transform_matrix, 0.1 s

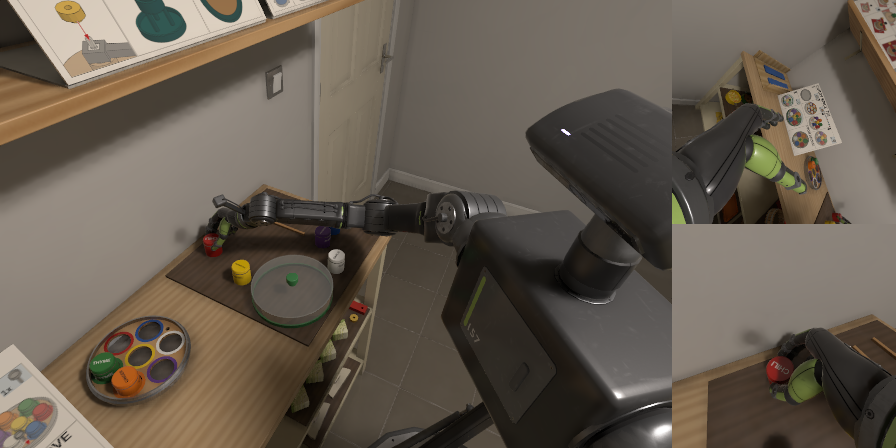R 536 -599 55, 58 10 -81, 18 -98 0, 42, tips 15 18 124, 24 75 125, 6 75 125, -10 40 65, -21 40 59. L 393 305 299, 45 -89 -10, -84 -45 30, 96, tips 15 12 123, 21 -106 124, 4 -106 125, -13 -107 122, -28 -104 102. Base. Camera 404 241 795, -19 -74 -64, -98 21 4
right matrix: 0.796 0.178 0.579 0.536 0.144 -0.984 0.104 -0.599 0.588 0.001 -0.809 0.055; gripper: 0.042; thumb: 0.015 0.018 0.124; index: 0.024 0.075 0.125; middle: 0.006 0.075 0.125; ring: -0.010 0.040 0.065; little: -0.021 0.040 0.059
left matrix: 0.311 -0.838 0.448 0.393 0.055 -0.454 -0.889 0.305 0.949 0.301 -0.095 0.299; gripper: 0.096; thumb: 0.015 0.012 0.123; index: 0.021 -0.106 0.124; middle: 0.004 -0.106 0.125; ring: -0.013 -0.107 0.122; little: -0.028 -0.104 0.102
base: 0.000 0.000 0.000

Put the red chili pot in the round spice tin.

right gripper: 0.026; thumb: 0.016 0.035 0.122; index: 0.023 0.066 0.124; middle: 0.006 0.067 0.123; ring: -0.010 0.040 0.063; little: -0.021 0.039 0.057
left matrix: 0.310 -0.839 0.448 0.393 0.056 -0.454 -0.889 0.305 0.949 0.301 -0.094 0.299
